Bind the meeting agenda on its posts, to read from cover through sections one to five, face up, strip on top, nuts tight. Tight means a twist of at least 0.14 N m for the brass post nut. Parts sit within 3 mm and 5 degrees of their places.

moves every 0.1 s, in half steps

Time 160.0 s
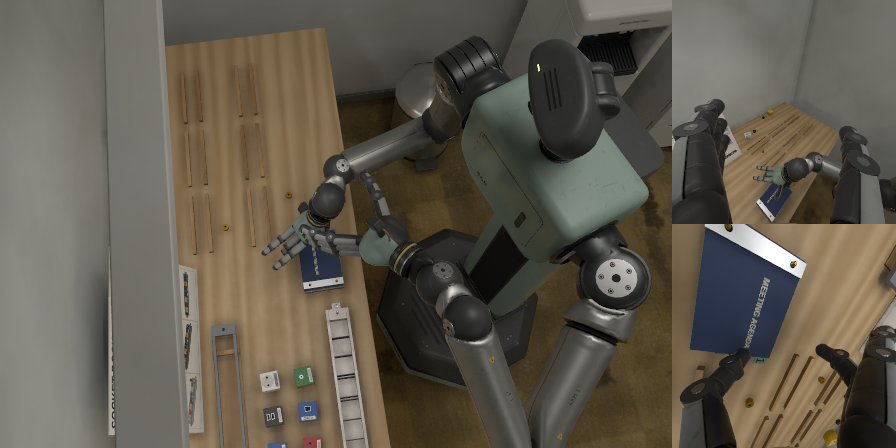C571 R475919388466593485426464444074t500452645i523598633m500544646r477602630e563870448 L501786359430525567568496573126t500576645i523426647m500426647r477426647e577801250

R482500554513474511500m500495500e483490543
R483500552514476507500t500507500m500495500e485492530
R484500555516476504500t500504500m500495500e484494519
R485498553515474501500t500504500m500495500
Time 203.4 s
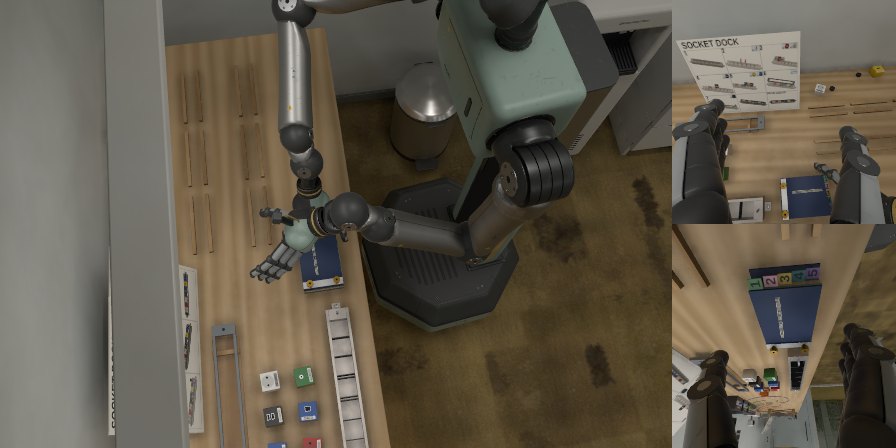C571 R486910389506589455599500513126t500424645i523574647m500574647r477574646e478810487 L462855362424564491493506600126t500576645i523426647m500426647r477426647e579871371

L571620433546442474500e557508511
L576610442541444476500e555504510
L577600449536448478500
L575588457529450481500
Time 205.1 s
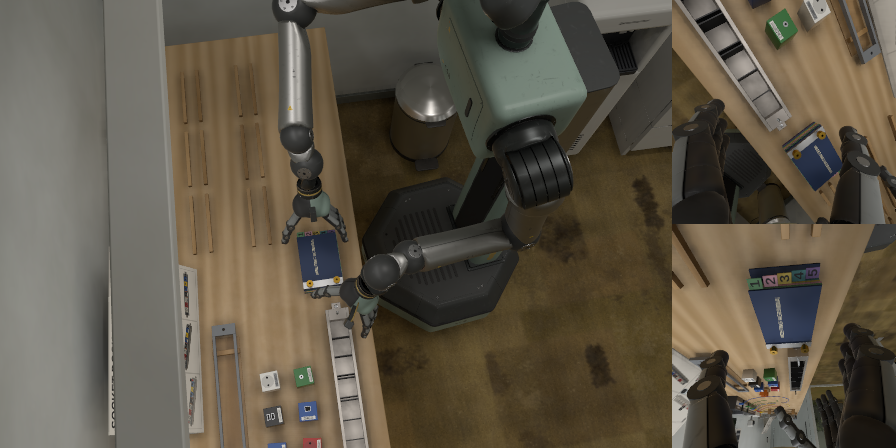C571 R486910389506589455599500513126t500424645i523574647m500574647r477574646e478810487 L502903338464592485416475548126t500576645i523426647m500426647r477426647e605871378

L504496502
hold
hold
R502502501t500501500r500499500 L501498503
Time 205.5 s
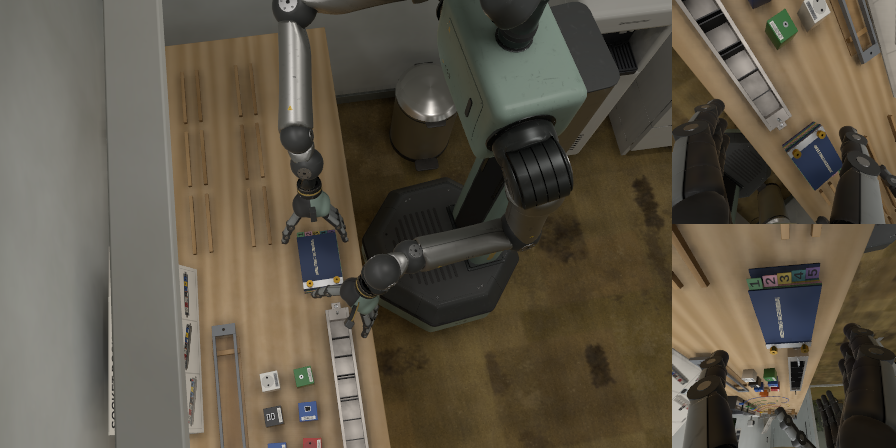C571 R486910389506589455599500513126t500424645i523574647m500574647r477574646e478810487 L502903339464592485416475548126t500576645i523426647m500426647r477426647e605871378

R504522496i500499500m500499500 L497500505503496499500t500498500
R509544491t500502500i500498500m500498500r500498500 L494502508504492497500t500493503i500504502m500504502r500504502
R511556487499500502500t500503501 L493504510504490496500t500499500i500502500m500502500r500502500
R510558485t500507503i500497501m500497501r500496501 L493504510504492496500t500497500i500504500m500504500r500504500
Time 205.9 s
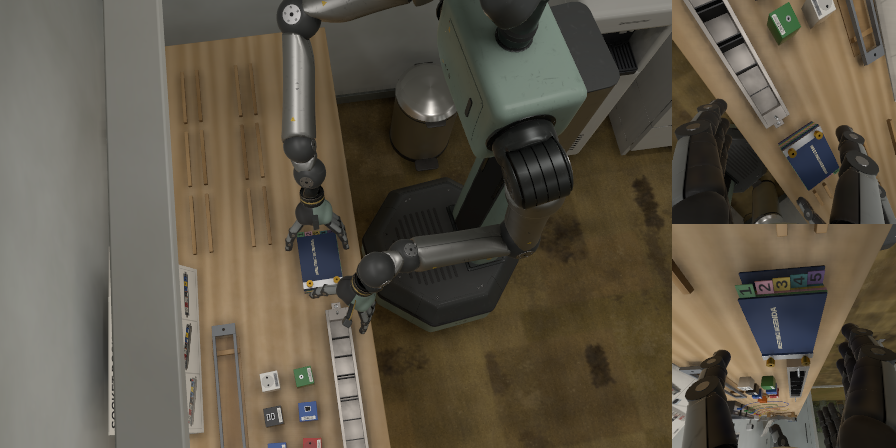C571 R488920386506589455599500513126t500427645i523572647m500572647r477572647e480816483 L501904340467593486413476542126t500572646i523429647m500429647r477429647e604872374

R506552492t500501500i500499500m500501500r500499500 L493504510505492498500t500498499i500503499m500503499r500503499
R505542498i500499500m500500499 L493504510506490496500t500497499i500503499m500503499r500503499
R502536501t500499500m500500499r500499500 L492504512504490496500t500497499i500504499m500504499r500504499
R502534501t500506502i500497501m500496501r500496501 L492504512504492497500t500496500i500505500m500504500r500504500
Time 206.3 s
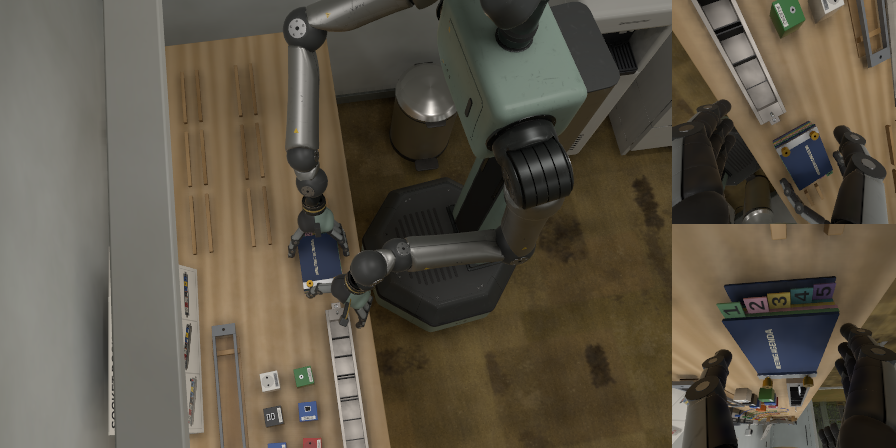C571 R488930385506589455599500513126t500428646i523571647m500571647r477570647e483822480 L499905342471595487409477535117t500568645i523434646m500434646r477434646e601872370

R502524501t500501500i500498500m500498500r500499500 L493504510506492496500t500497500i500505500m500505500r500505500e482502500
R502516501t500504501i500498501m500498501r500498501 L492502512506490496500t500496500i500505500m500505500r500505500e480502499
Rt500514503i500493502m500493502r500493502 L492502512504490496500t500493500i500505500m500505500r500505500e481502493
Rt500499498i500499499m500499499r500499499 L493504510504492496500t500496499i500505500m500505500r500505500e482502491
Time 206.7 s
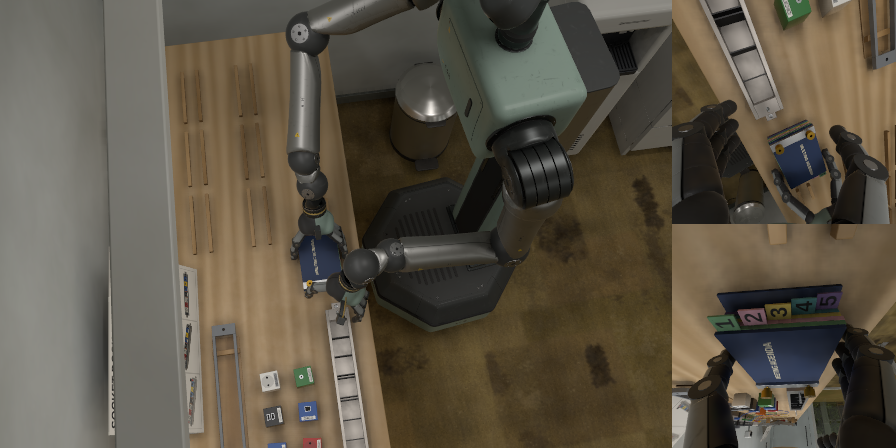C571 R488933385506589455599500513112t500436648i523566648m500566648r477565648e484825479 L497906344474596489406478528105t500563645i523440646m500440646r477440647e598872369

Rt500499498i500499499m500498499r500499499 L493504510504492497500t500495499i500505500m500505500r500505500e481500493
Rt500497497i500500498m500499498r500500498 L492504512504492497500t500493499i500505500m500505500r500505500
Rt500501498i500497499m500497499r500497499 L492504512504490496500t500492500i500505500m500505500r500505500
Rt500503499i500496500m500496500r500496500 L493504510504490496500t500497500i500505500m500505500r500505500
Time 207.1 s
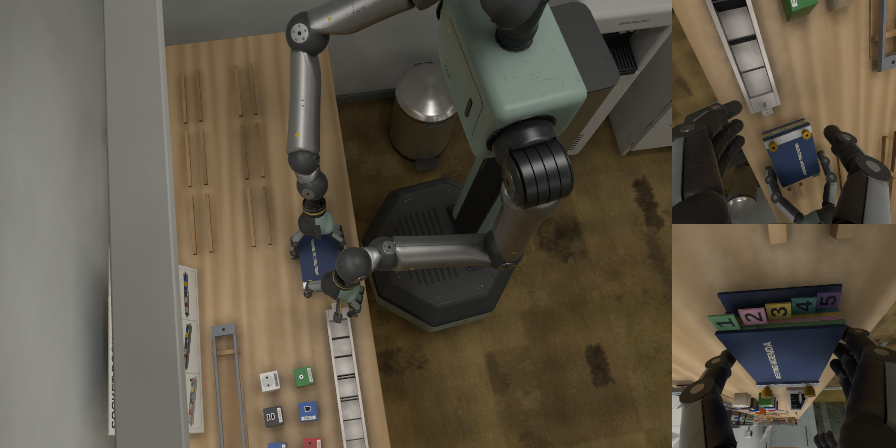C571 R488933385506589455599500513111t500435645i523564647m500563647r477563647e484825479 L495907346478597490404480520093t500556645i523446646m500446646r477446646e594872367

Rt500504500i500495500m500495500r500495500 L493504510504492497500t500499500i500506500m500505500r500505500
Ri500495500m500495500r500495500 L493504510504490497500t500497500i500506500m500506500r500505500
Rt500503500i500496500m500495500r500495500 L493502510504490496500t500494500i500506500m500505500r500505500
Rt500504500i500495500m500501500r500495500 L493502510504492496500t500495500i500505500m500506500r500506500
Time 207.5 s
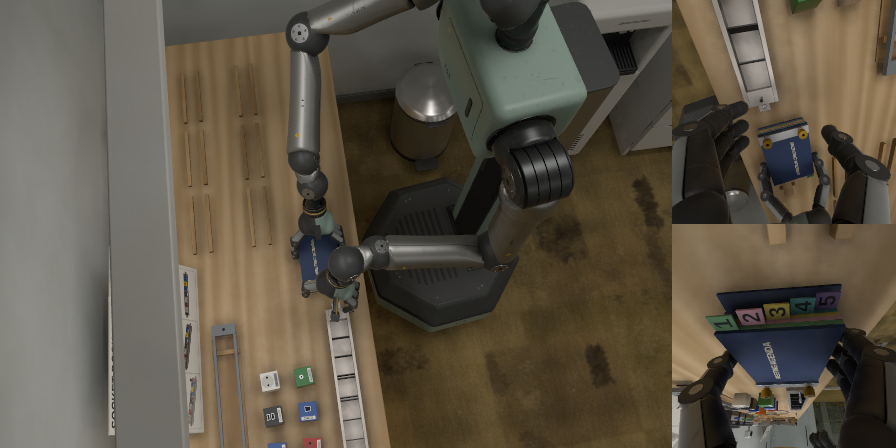C571 R488933385506589455599500513104t500438645i523559647m500559647r477558647e484825479 L493909348481598492402482513083t500553645i523453646m500452646r477451646e591872366

Rt500499500i500495500r500495500 L492504512504492496500t500493500i500505500m500506500r500505500
Rt500505501i500497501m500496501r500497501 L492504512503490495500t500496500i500505500m500505500r500505500
Rt500519502i500491501m500488501r500491501 L492504512502490496500t500494500i500505500m500505500r500505500
Rt500533500i500485501m500482501r500484501 L493504510504490497500t500496500i500505500m500505500r500505500
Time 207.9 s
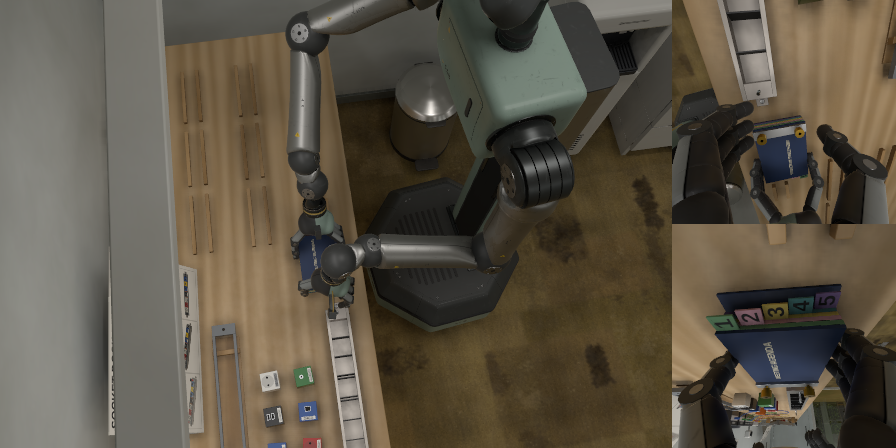C571 R488933385506589455599500513100t500440646i523557647m500558647r477557647e484825479 L491910350485599493401485505072t500547645i523458646m500458646r477457646e587872365

R501502503t500534499i500483501m500482501r500481501 L492504512504490496500t500493500i500505500m500505500r500505500
R499504502t500534498i500482500m500479500r500478500 L493504510503490495500t500496500i500505500m500505500r500505500
R499506502 L493504510502492496500t500495500i500505500m500505500r500505500
R501508503 L493504510504492497500t500494500i500505500m500505500r500505500
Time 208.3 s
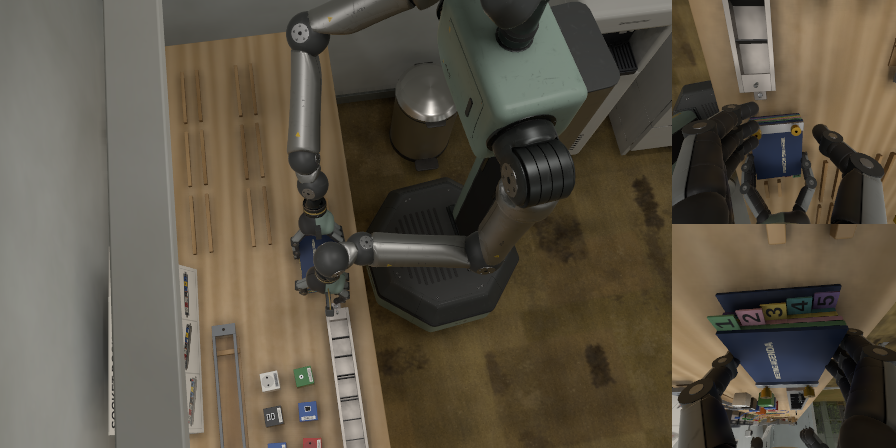C571 R488933385505589455599501513099t500441645i523555647m500557647r477557646e484825479 L489911353488599495401488498061t500542645i523464646m500464646r477463646e583871364

L492504512504490496500t500495500i500505500m500505500r500505500
L490504511503490495500t500494500i500505500m500505500r500505500
L491504509503490495500t500495500i500505500m500505500r500505500
Ri500484501 L491504509502490496500t500494500i500505500m500505500r500505500
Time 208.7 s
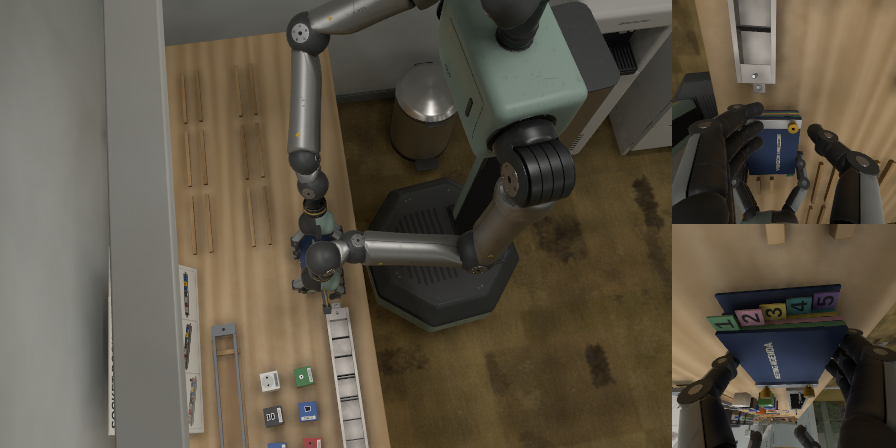C571 R488933385505589454599501513099t500441645i523555646m500557647r477557646e484825479 L487913355493600497401492490049t500536645i523470646m500469646r477469646e579871365

L491504509502492496500t500495500i500505500m500505500r500505500
Rt500532499i500485501m500481501r500480501 L493504510503492495500t500494500i500505500m500505500r500505500
L493504510504490496500t500495500i500505500m500505500r500505500
L490504511504490497500t500495500i500505500m500505500r500505500
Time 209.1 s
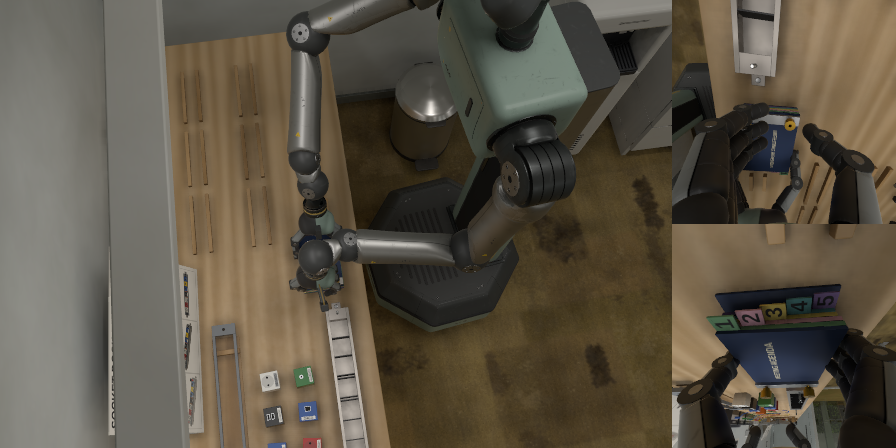C571 R488933385505589455599501513099t500441645i523555647m500557647r477557646e484825479 L485914357496600499402496483038t500530645i523475646m500475646r477474646e575870365

L493506510502490496500t500495500i500505500m500505500r500505500e477494493
L493508510501490494500t500495500i500505500m500505500r500505500
L494512508502492496500t500495500r500504500
L496518507502496496500t500495500
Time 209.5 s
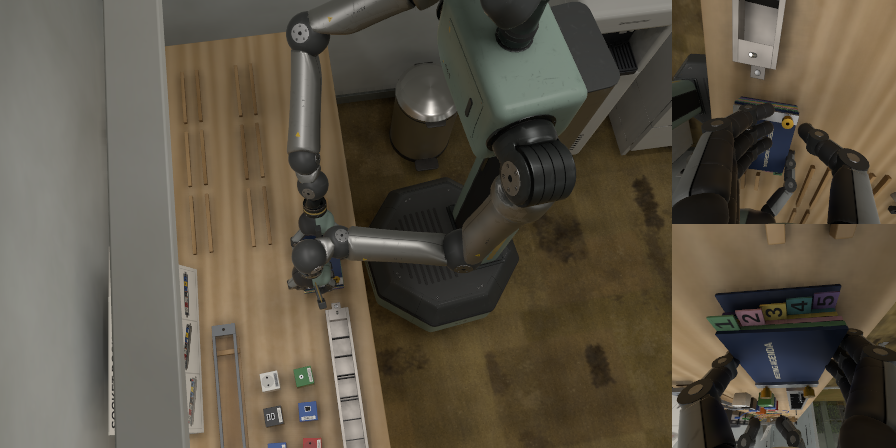C571 R488933385505589455599501513099t500441645i523555647m500557647r477557646e484825479 L483916359499600500403499476027t500525645i523480646m500480646r477480646e571869365

L498512504501498498500t500498500r500501500
Lt500491497i500505499m500505499r500504499
Lt500499500i500500501m500500501r500501500
L502498501t500497499i500501500m500501500r500501500
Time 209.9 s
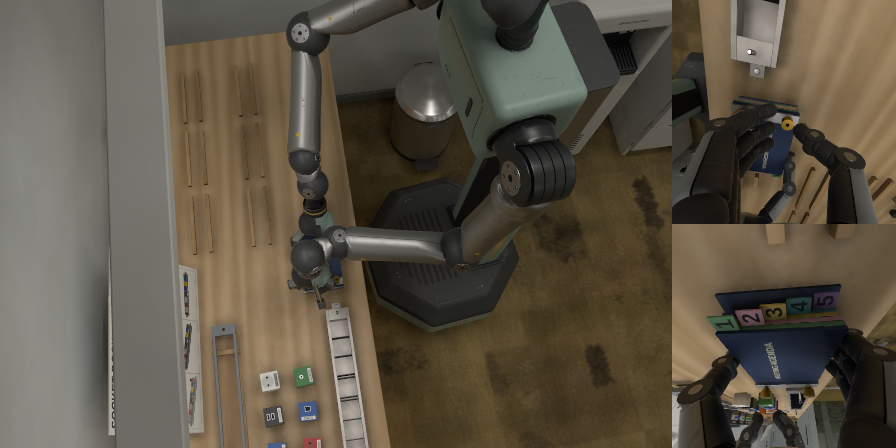C571 R488933385505589455599501513099t500441645i523555647m500557647r477557646e484825479 L483918359500600500403500476021t500520644i523482647m500482647r477482646e570869366

Lt500501501i500501500m500501500
L496498507t500497501i500505500m500505500r500504501
L493500514r500504500e484496496
L494502513t500496500i500505500m500505500r500505500
L498502504t500495500i500505500m500505500r500505500
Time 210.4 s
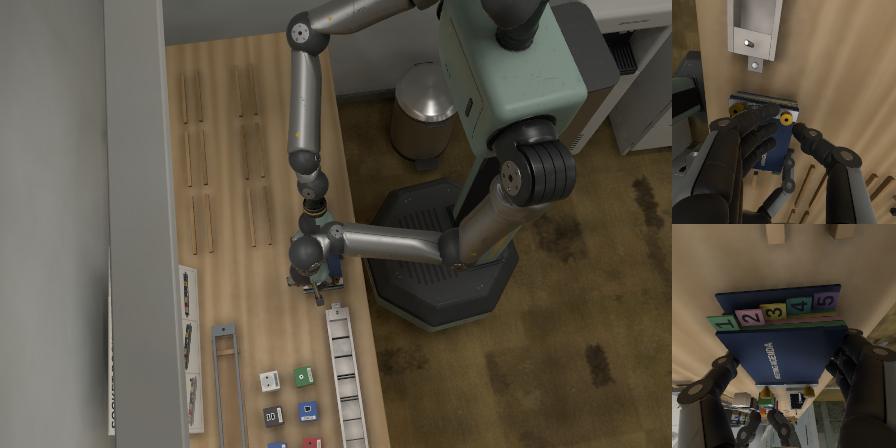C571 R488933385505589454599501513099t500441645i523555647m500557647r477557646e484825479 L482918361500600500403500476014t500518645i523487647m500487647r477485647e568869365

L500502500t500495500r500505500
Lt500495500i500502500
Lt500498499i500502499
L502500501t500491496i500505498m500505498r500505498
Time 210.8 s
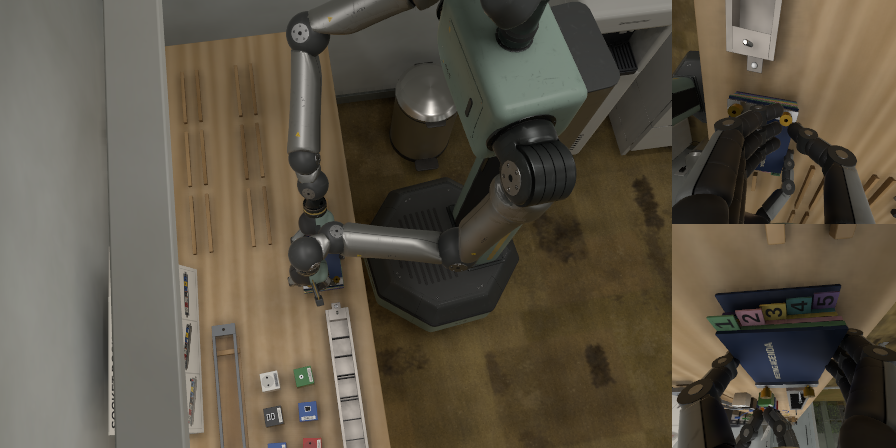C571 R488933385505589455599501513099t500441645i523555647m500557647r477557646e484825479 L482918361500600500403500476005t500513645i523490647m500490647r477490647e568869365

Lt500499500i500501500m500501500r500501500
Lt500495498i500502499m500503499r500503499
Lt500491496i500504498m500505498r500505498
Lt500502502i500498501m500498501r500498501
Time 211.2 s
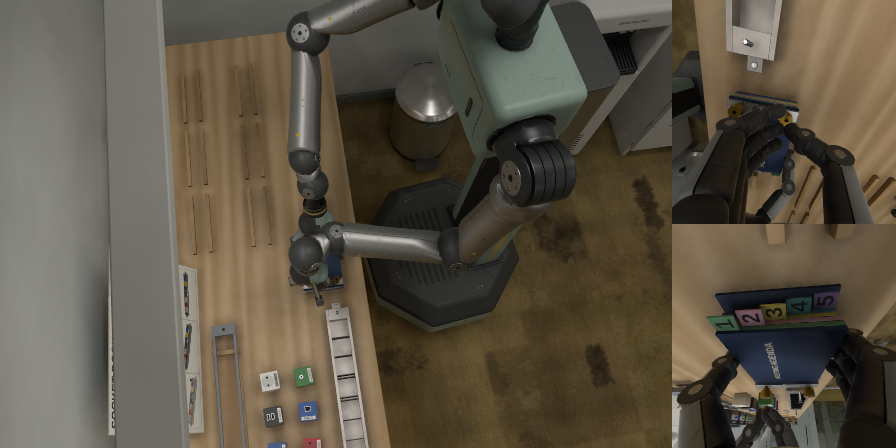C571 R488933385505589455599501513099t500441645i523555647m500557647r477557646e484825479 L482918361500600500403500476000t500508642i523494645m500493646r477494645e568869366

hold
hold
L500500500t500502501m500499500
hold
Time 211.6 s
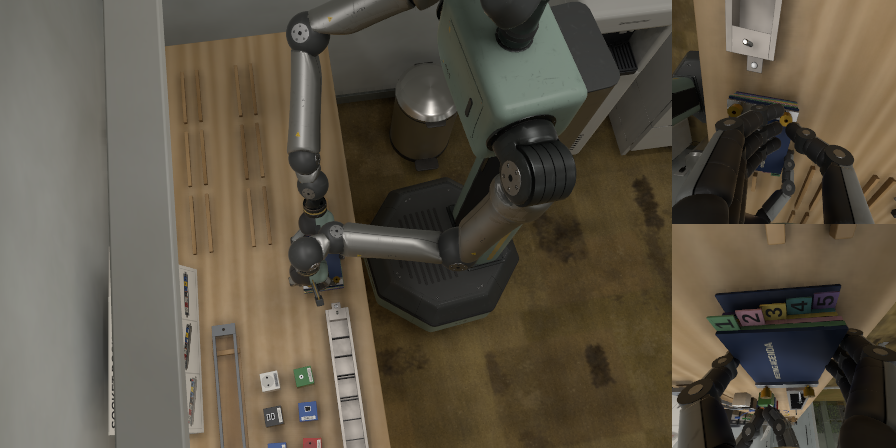C571 R488933385505589455599501513099t500441645i523555647m500557647r477557646e484825479 L482919361500600500403500476003t500511645i523491647m500491647r477490647e568869366

L500500500
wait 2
L502510501
L504522500
L504526502
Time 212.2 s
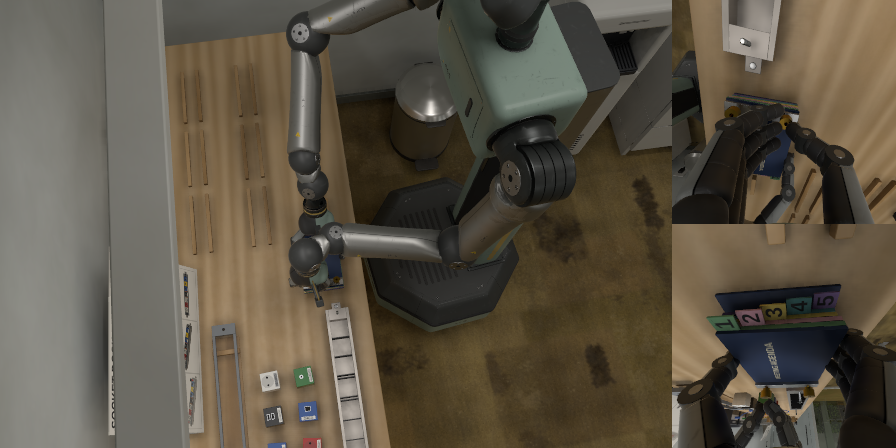C571 R488933385505589455599501513099t500441645i523555647m500557647r477557646e484825479 L482921361500600500403500476003t500511645i523491647m500490647r477490647e569869367

L502520501498508499500
L503516499498548499500
L504516500501590498500t500502501
L506514501501608498500
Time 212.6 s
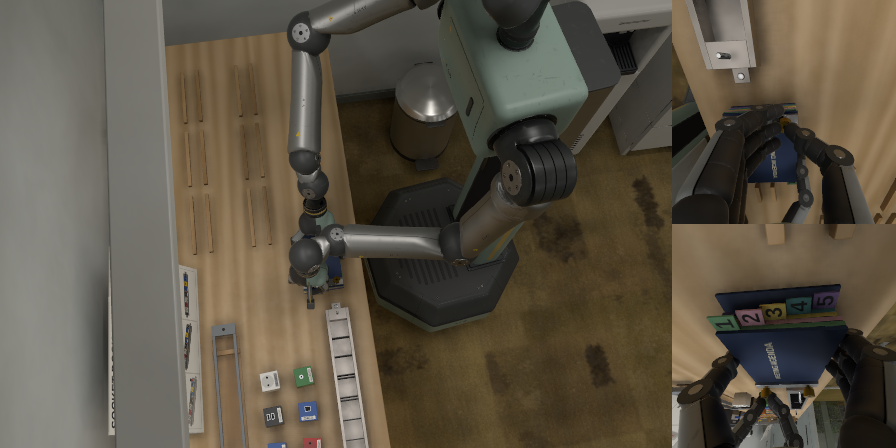C571 R488933385505589454599501513099t500441645i523555647m500557647r477557646e484825479 L481922360499600499400499510002t500510644i523491647m500490646r477490647e569869369

L505514503501616498500t500503502m500501500
L505514503501616498500
L507514504501614498500
L507514504502614496500t500504502
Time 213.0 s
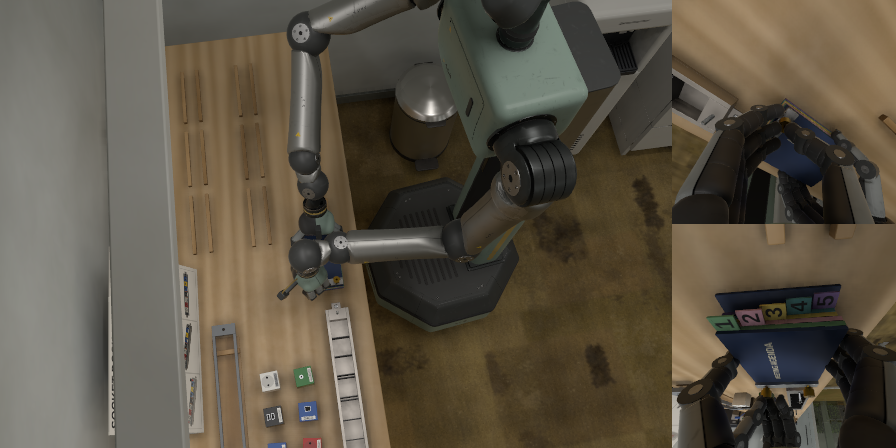C571 R488933385505589454599501513099t500441645i523555647m500557647r477557646e484825479 L481922360499600499443500582002t500510644i523491647m500490646r477490647e571870371

L508516502502616496500t500504503
L510514503501614498500m500502500
L510514503501614498500t500505503
L510516503501616498500
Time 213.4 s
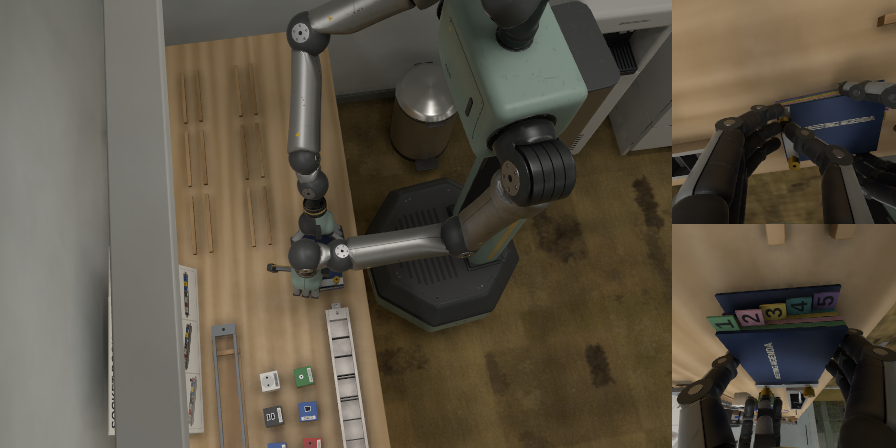C571 R488933385505589454599501513099t500441645i523555647m500557647r477557646e484825479 L481922361499600500525501597002t500509644i523491647m500489647r477490647e570870374

L511516501499616497500t500506503
L511516501499614497500t500507503
L509516500502614496500m500503500
L510516498502616496500t500508503
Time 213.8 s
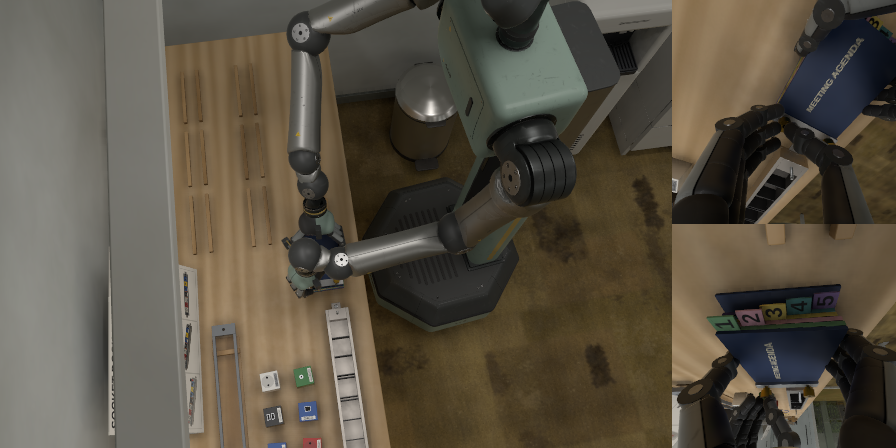C571 R488933385505589454599501513099t500441645i523555647m500557647r477557646e484825479 L481922361499600500590501544002t500509644i523491647m500489647r477490647e568869376

L510516498501616498500e479494503
L510516498499614497500t500509504m500503500
L510516498499616497500
L510516498502616496500m500503500
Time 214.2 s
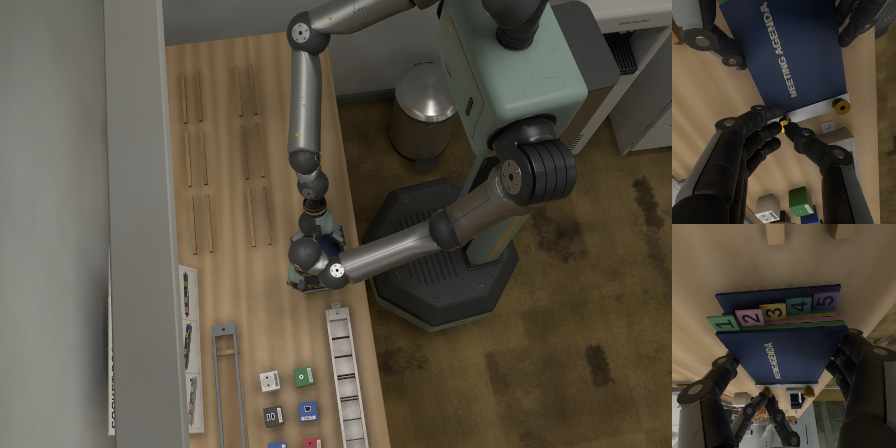C571 R488933385505589454599501513099t500441645i523555647m500557647r477557646e484825479 L481922361499600499592501460002t500510644i523491647m500490647r477490647e563868377

L510516498502614496500t500509504
L508516497501614498500e489496490
L508516497501614498500t500509503e499500488
L508516497501614498500t500510503m500502499e502500487
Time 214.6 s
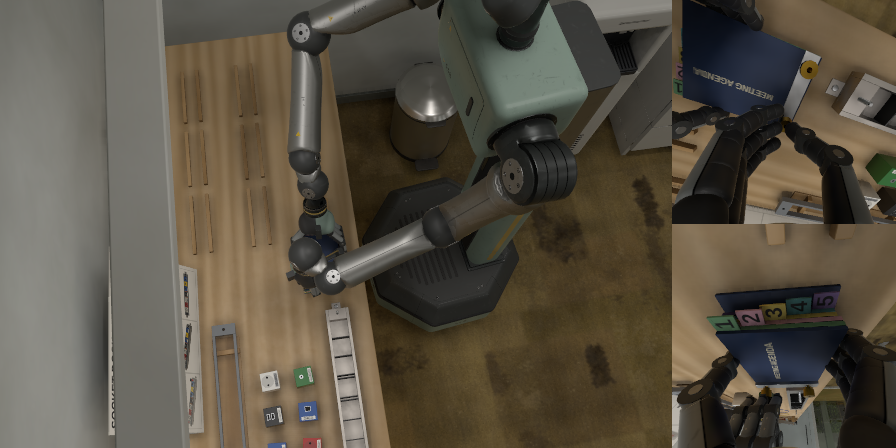C571 R488933385505589454599501513099t500441645i523555647m500557647r477557646e484825479 L481922361499600500530500404002t500510645i523491647m500491647r477490647e560867378

L506516496501616498500e504502487
L506516496501614498500e505502485
L504514496501616498500e503502486
L504514497501616498500e502500487
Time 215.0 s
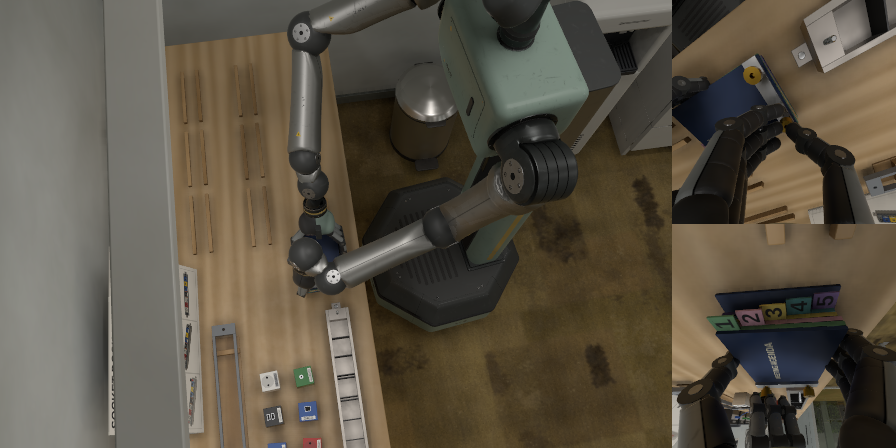C571 R488933385505589454599501513099t500441645i523555647m500557647r477557646e484825479 L482923361500600499446499416002t500511644i523491647m500491647r477490647e560867378

L504514497503616499500e504502488
L503514499503616499500e504502488
L502514501502606501500t500510504m500501500e502502487
L502514501500566500500e502502487
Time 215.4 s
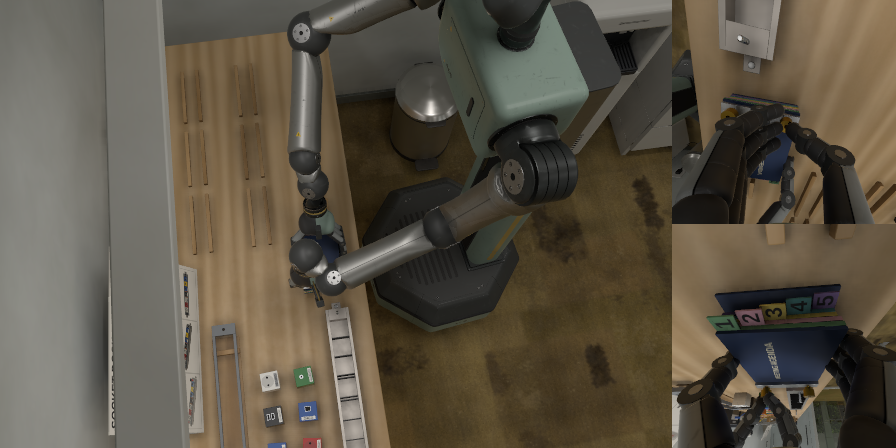C571 R488933385505589454599501513099t500441645i523555647m500557647r477557646e484825479 L482923360499600499401499484002t500511644i523491647m500491646r477490647e560867378

L503514504501524498500e504502488
hold
Lt500510505
Lm500500499
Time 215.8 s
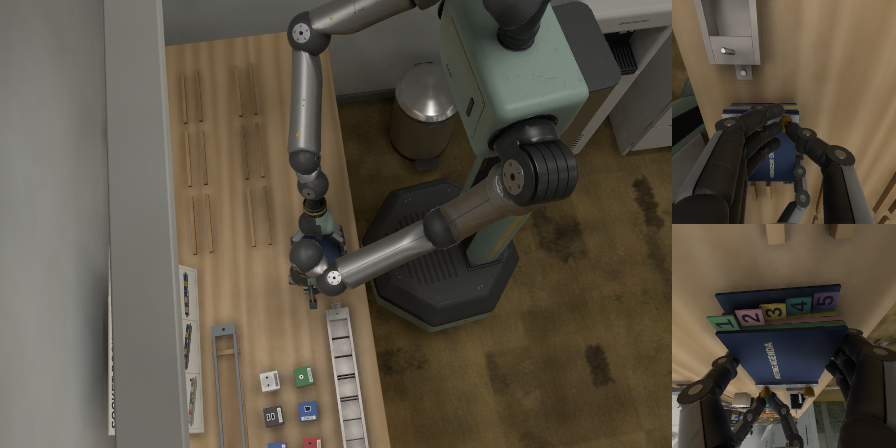C571 R488933385505589455599501513099t500441645i523555647m500557647r477557646e484825479 L482923360499600499400499494002t500511644i523491647m500491646r477490647e560867378

Lm500500499
Lm500500499e511504487
L504514500m500499501
L504502500t500511504e512504499
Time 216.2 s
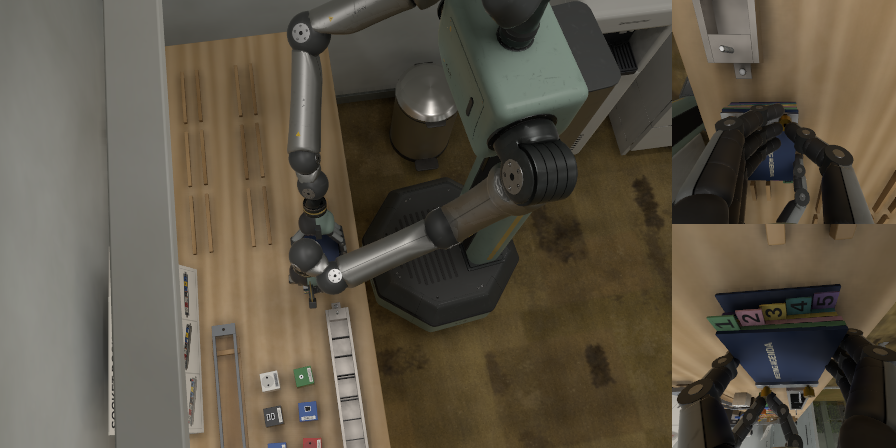C571 R488933385505589454599501513099t500441645i523555647m500557647r477557646e484825479 L481922361499600500400499494002t500510645i523491647m500491646r477490647e561867378

L504486500e507502513
L502480501
L503480499t500498499
L502488501t500493497
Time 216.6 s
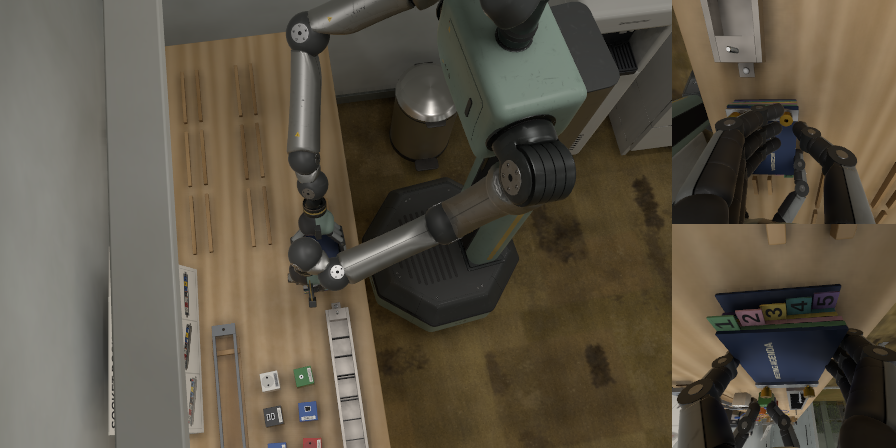C571 R488933385505589454599501513099t500441645i523555647m500557647r477557646e484825479 L482919361500600500400500494011t500519648i523491647m500490647r477490647e562867381

hold
Lt500495498
hold
L503498499500498500500
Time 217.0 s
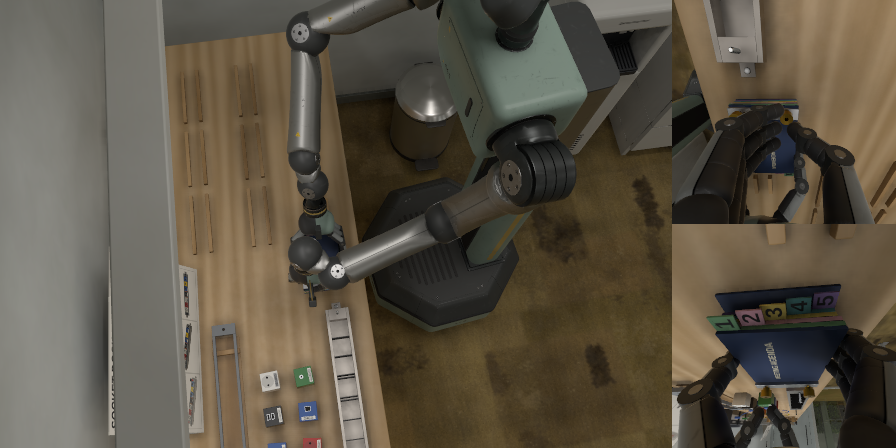C571 R488933385505589455599501513099t500441645i523555647m500557647r477557646e484825479 L482919361500600500400500494005t500512645i523491647m500490647r477490647e562867381

L503498499500462500500
L502500501500416500500
L500500500498394499500
L501500498498388499500
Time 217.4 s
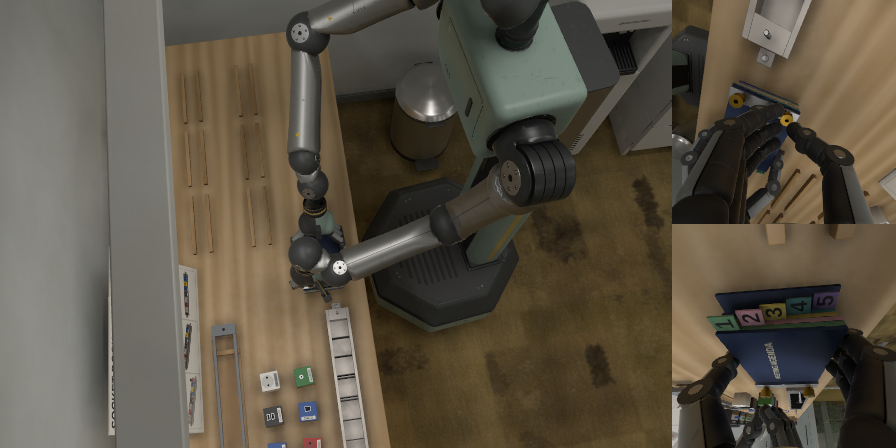C571 R488933385505589454599501513099t500441645i523555647m500557647r477557646e484825479 L482919361500600500416500445004t500512645i523491647m500490647r477490647e565868380

L501500498498386499500
L502500501500388500500
L502498501499388502500
L503498499497388501500
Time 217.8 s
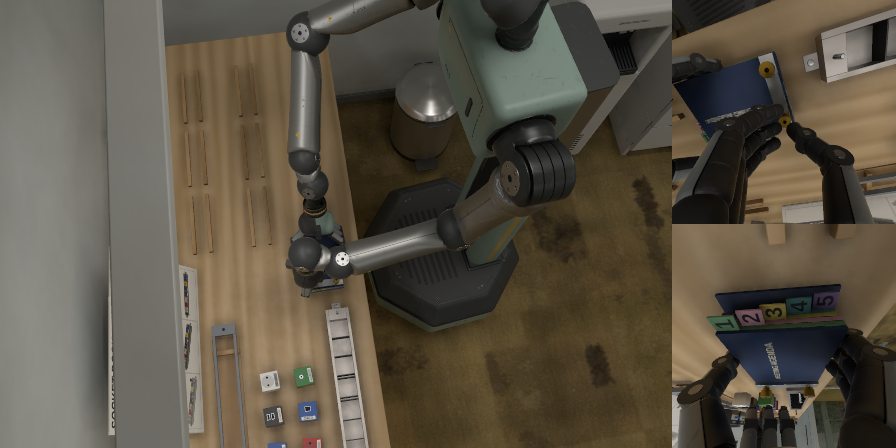C571 R488933385505589454599501513099t500441645i523555647m500557647r477557646e484825479 L482919361500600500488500401004t500512645i523491647m500490647r477490647e569869377

L501500498498388499500
L500500500500390500500
L500500500500428500500
L502500501500472500500
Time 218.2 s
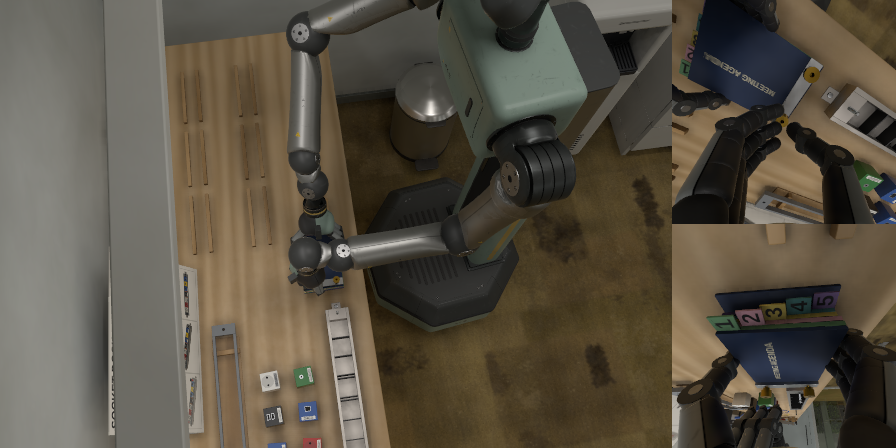C571 R488933385505589454599501513099t500441645i523555647m500557647r477557646e484825479 L482919361500600500558500419004t500512645i523491647m500490647r477490647e571870374

L502498501
hold
L500498500500498500500
L500500500498462499500
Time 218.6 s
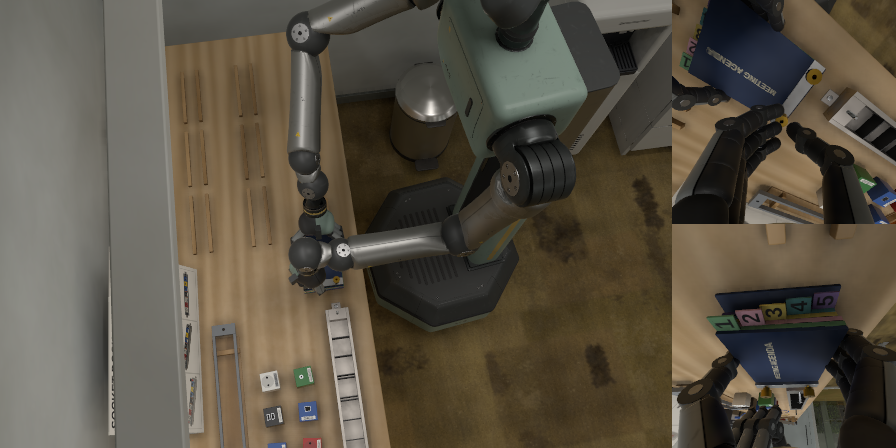C571 R488933385505589454599501513099t500441645i523555647m500557647r477557646e484825479 L482919361500600500561500420004t500512645i523491647m500490647r477490647e571870374

L500500500498416499500
L500498500499394502500
L502498501499388502500
L502500501498388499500
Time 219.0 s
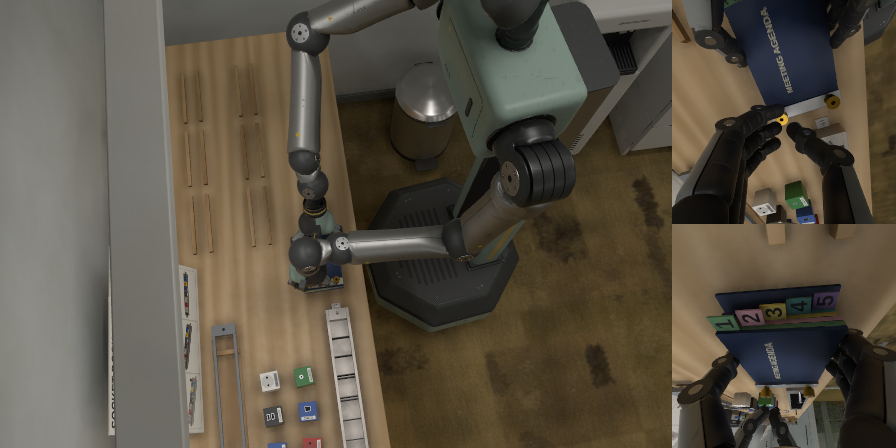C571 R488933385505589454599501513099t500441645i523555647m500557647r477557646e484825479 L482919361500600500598500482004t500512645i523491647m500490647r477490647e571870371

L500498500498388499500
L501498498500388500500
L502500501500390500500
L502500501498390499500
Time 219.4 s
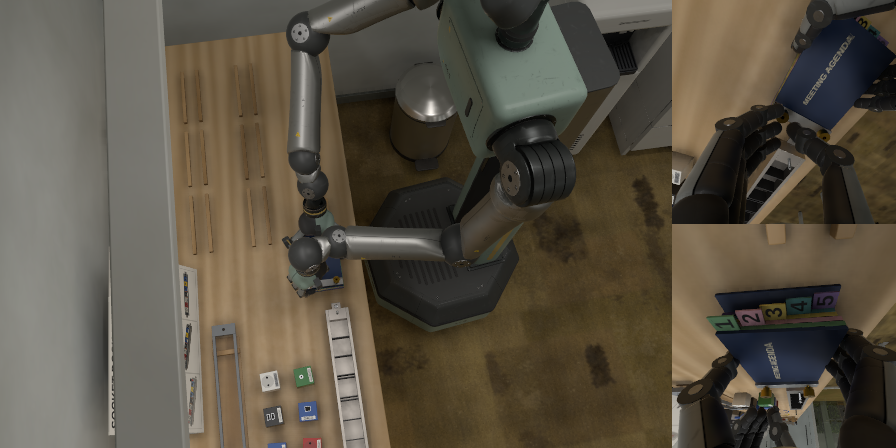C571 R488933385505589454599501513099t500441645i523555647m500557647r477557646e484825479 L482919361500600500578500562004t500512645i523491647m500490647r477490647e570869368

L502498501498390499500
L502498501499426502500
L500500500499472502500
hold
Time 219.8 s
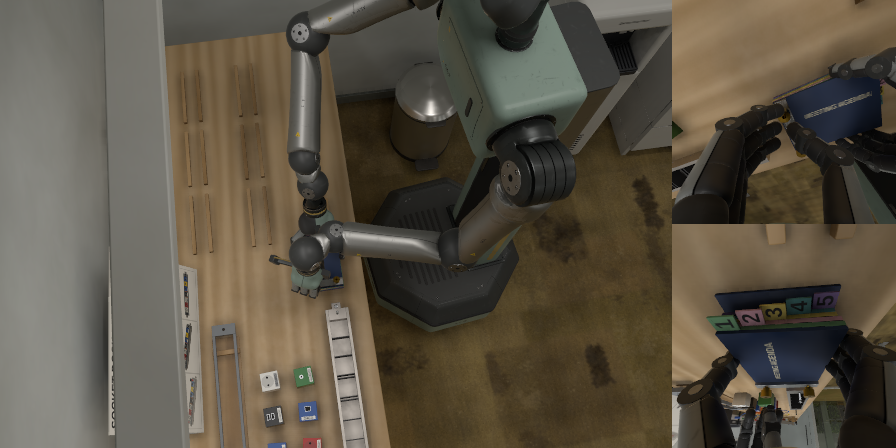C571 R488933385505589454599501513099t500441645i523555647m500557647r477557646e484825479 L482919361499600500534500594004t500512645i523491647m500490647r477490647e568869365

hold
L502498501501452498500
L502498501501404498500
L500498500498388499500e470488479
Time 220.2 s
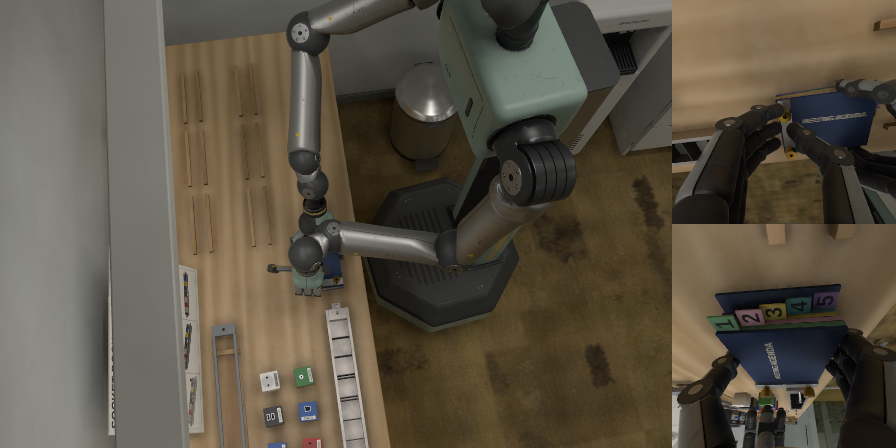C571 R488933385505589454599501513099t500441645i523555647m500557647r477557646e484825479 L482919361500600500498500600004t500512645i523491647m500490647r477490647e566868364

L501498503498388499500
L500498500498388499500
L502498501498386499500e488496496
L502498501500386500500e498500504
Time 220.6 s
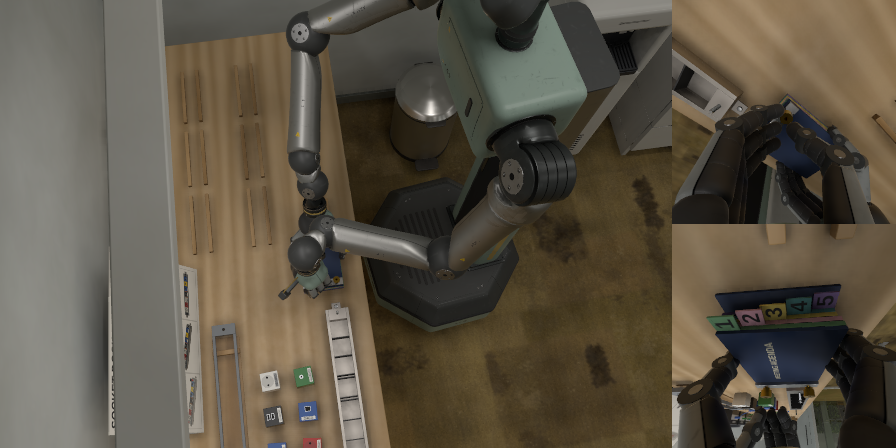C571 R488933385505589455599501513099t500441645i523555647m500557647r477557646e484825479 L482919361500600500423501563004t500512645i523491647m500490647r477490647e562866360

L502500501500390500500e496500503
L500498500498388499500e495500502
L500498500498396499500e496498503
L502498501500434500500
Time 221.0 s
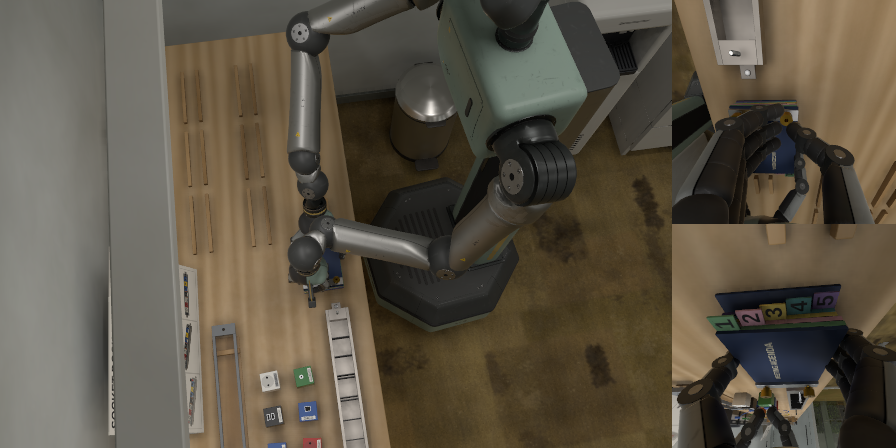C571 R488933385505589454599501513099t500441645i523555647m500557647r477557646e484825479 L482919361501600500401501486004t500512645i523491647m500490647r477490647e562866360

L502500501500476500500
hold
hold
L502510501
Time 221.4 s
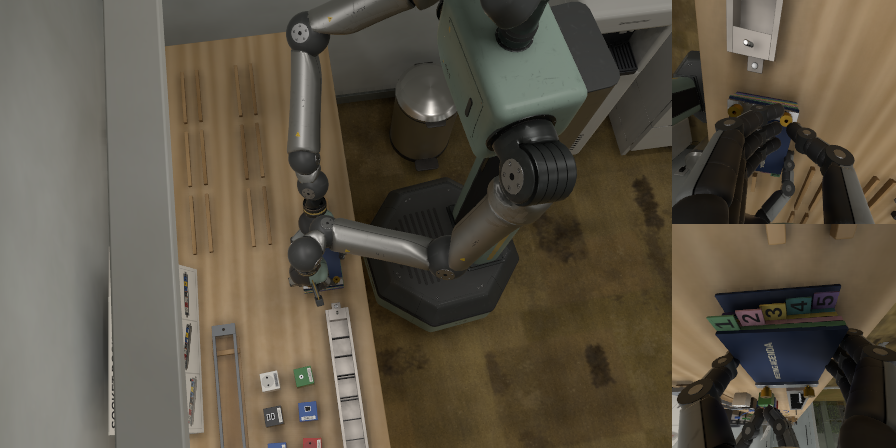C571 R488933385505589454599501513099t500441645i523555647m500557647r477557646e484825479 L482919361501600500403501475004t500512645i523491647m500490647r477490647e562866360

L502524501
L501526503
L502520501499508502500
L503516499499548502500
